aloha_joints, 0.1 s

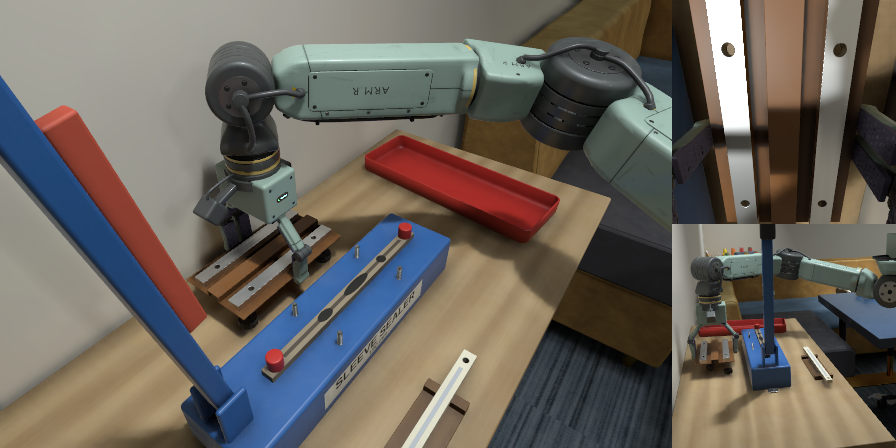R joints 20 103 -90 77 -77 93 -43, 790 196 41, 0 0 -100, 98 17 0, 107. Torso joints 540. Base. Camera 394 417 461, 58 -51 -63, -67 -74 -2
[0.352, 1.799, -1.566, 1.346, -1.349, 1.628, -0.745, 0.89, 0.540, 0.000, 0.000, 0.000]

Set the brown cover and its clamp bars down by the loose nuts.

[0.359, 1.772, -1.586, 1.370, -1.372, 1.595, -0.734, 0.85, 0.540, 0.000, 0.000, 0.000]
